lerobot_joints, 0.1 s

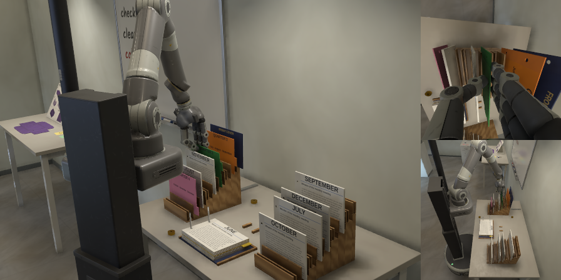R joints -27 30 3 116 -39 31 65, 547 217 255, 26 -9 -96, 92 -26 28, 2, tips 0 -18 176, 30 6 188, 0 8 189, -30 10 189. Torso joints 920. Base. Camera -889 -1152 861, 71 64 -28, 66 -75 -6
{"j1.pos": -27.4, "j2.pos": 29.6, "j3.pos": 3.2, "j4.pos": 116.1, "j5.pos": -38.7, "j6.pos": 31.1, "j7.pos": 64.8, "grip.pos": 2, "thumb_x.pos": 0.0, "thumb_y.pos": -18.0, "thumb_z.pos": 175.9, "index_x.pos": 30.3, "index_y.pos": 5.7, "index_z.pos": 188.2, "middle_x.pos": 0.0, "middle_y.pos": 7.7, "middle_z.pos": 188.5, "ring_x.pos": -30.3, "ring_y.pos": 10.3, "ring_z.pos": 189.0, "t1.pos": 920.0, "forward.pos": 0.0, "left.pos": 0.0, "turn_left.pos": 0.0}

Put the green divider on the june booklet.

{"j1.pos": -27.0, "j2.pos": 30.0, "j3.pos": 3.3, "j4.pos": 116.3, "j5.pos": -38.9, "j6.pos": 29.7, "j7.pos": 64.2, "grip.pos": 2, "thumb_x.pos": 0.0, "thumb_y.pos": -17.9, "thumb_z.pos": 175.9, "index_x.pos": 30.3, "index_y.pos": 6.8, "index_z.pos": 188.3, "middle_x.pos": 0.0, "middle_y.pos": 7.6, "middle_z.pos": 188.5, "ring_x.pos": -30.3, "ring_y.pos": 10.4, "ring_z.pos": 189.0, "t1.pos": 920.0, "forward.pos": -0.1, "left.pos": 0.0, "turn_left.pos": 0.0}
